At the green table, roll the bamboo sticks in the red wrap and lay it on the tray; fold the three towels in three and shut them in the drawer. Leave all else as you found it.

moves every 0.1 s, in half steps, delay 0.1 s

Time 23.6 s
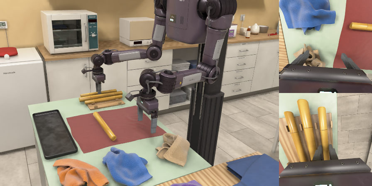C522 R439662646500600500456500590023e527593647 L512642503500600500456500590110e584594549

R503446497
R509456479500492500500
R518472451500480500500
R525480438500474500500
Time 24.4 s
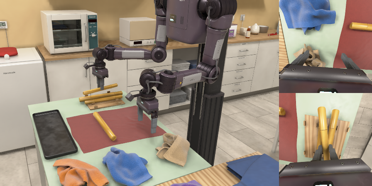C522 R446649628500600501433499574023e532594638 L512642503500600500456500590110e584594549

R525502427499466499500
R526504429499464501500
R528504430499464501500
R526502429500466500500
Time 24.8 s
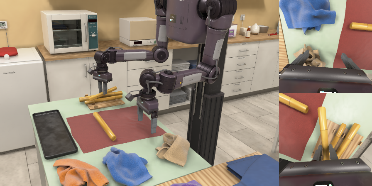C522 R451650612500600500415500553023e534594638 L512642503500600500456500590110e584594549

R526502429499466499500
R525504430499464499500
R526504429500464500500
R526502429500466500500
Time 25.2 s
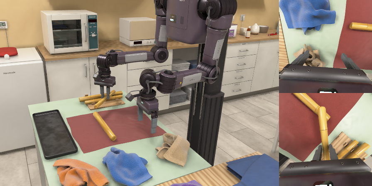C522 R457651596500600500404500529023e533594637 L512642503500600500456500590110e584594549

R525502430500466500500
R526502429500464500500
R525502430499464501500
R525502430497466500500
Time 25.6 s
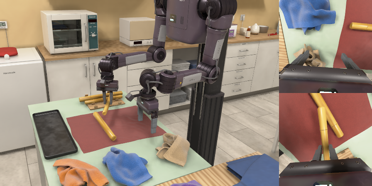C522 R462652580500600501400500502023e529594635 L512642503500600500456500590110e584594549

R525502430499466499500
R526502429500464500500
R526502429500464500500
R526502429500466500500e475490468
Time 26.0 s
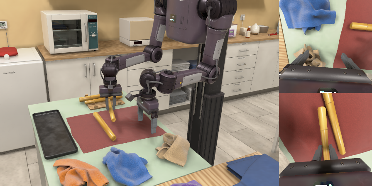C522 R467653564500600501403500475023e523592630 L512642503500600500456500590110e584594549

R525502430499466499500
R518510451497476500500
R508518480
R501524501
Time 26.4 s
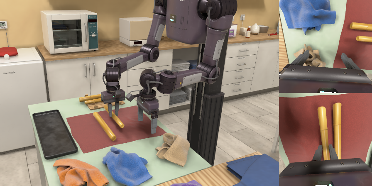C522 R472655551500600500411500455023e518590623 L512642503500600500456500590110e584594549

R500526506500500500500
R502526504
R501524501
R501524501
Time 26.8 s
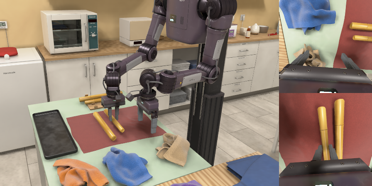C522 R472661551500600500411500455023e515589624 L512642503500600500456500590110e584594549

R500524503
R500518503
hold
hold
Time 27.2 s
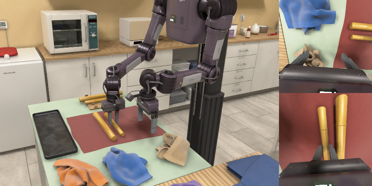C522 R471666551500600500411500455023e513588625 L512642503500600500456500590110e584594549

hold
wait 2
R502498504
hold
hold
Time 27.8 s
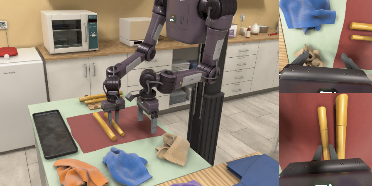C522 R471666552500600500411500455023e513589625 L512642503500600500456500590110e584594549

hold
R501498501500500500510
hold
hold
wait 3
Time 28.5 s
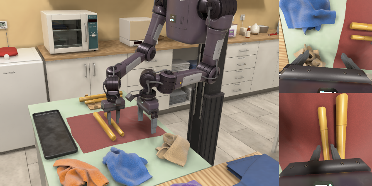C522 R471666552500600500411500455033e513589625 L512642503500600500456500590110e584594549

hold
hold
R501478501
R501456501
R501446501
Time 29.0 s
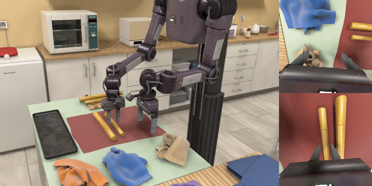C522 R471663552500600500411500455033e514589625 L512642503500600500456500590110e584594549

R503452506500502500500
R495470526500514500500
R489490547500528500500
R485498557500534500500
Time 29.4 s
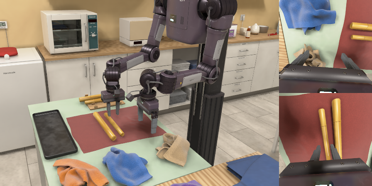C522 R471655555500600500407500462033e519590625 L512642503500600500456500590110e584594549

R485498557500534500500
R485498557500534500500
R486500556500534500500
R486500556500534500500
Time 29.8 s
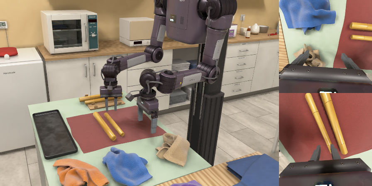C522 R467654568500600500401500488033e525593631 L512642503500600500456500590110e584594549

R486498556500534500500
R485498554501534501500
R486498556501534501500
R486498556500534500500
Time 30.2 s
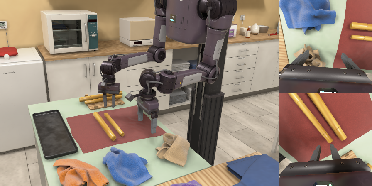C522 R463654580500600500401500514033e529594636 L512642503500600500456500590110e584594549

R486498556500532500500
R486498556500532500500
R485498554500534500500
R485500554500534500500
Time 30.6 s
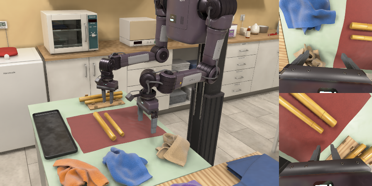C522 R460654592500600500408500539033e534594639 L512642503500600500456500590110e584594549

R485498554500534500500
R486498556500534500500
R486498556501534501500
R486498556501532501500
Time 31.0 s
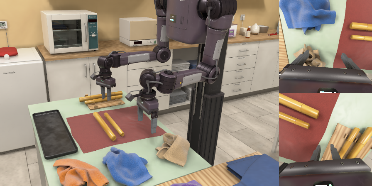C522 R456654604500600499421501562033e537594640 L512642503500600500456500590110e584594549

R486498556500534500500
R485498554500534500500
R485498554500534500500
R486498556500534500500
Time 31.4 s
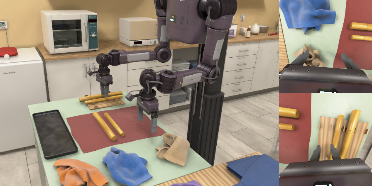C522 R452654616500600500440500580033e538594640 L512642503500600500456500590110e584594549

R487502551501530501500
R492518531501518501500
R500534511
R501542501
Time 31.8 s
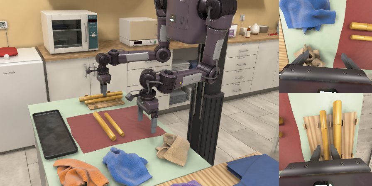C522 R450657625500600500455500589033e538594641 L512642503500600500456500590110e584594549

R503540500
R503522500500500500500
hold
hold
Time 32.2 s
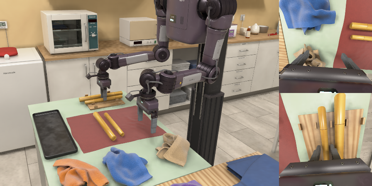C522 R450664625500600500455500589033e536594644 L512642503500600500456500590110e584594549

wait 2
R501500499
R503500497
hold
R501498499
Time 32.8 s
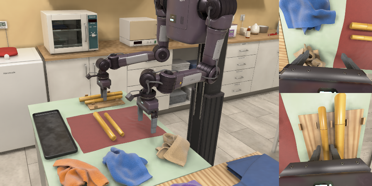C522 R450664625500600500455500589033e536594644 L512642503500600500456500590110e584594549

hold
hold
R501498501500500500496
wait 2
R503498500500500500496
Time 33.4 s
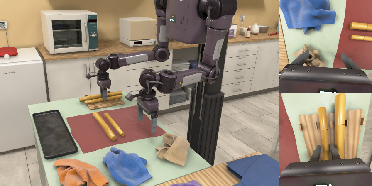C522 R450664625500600500455500589029e536594644 L512642503500600500456500590110e584594549

hold
R503498500500500500496
hold
R503500500500500500496
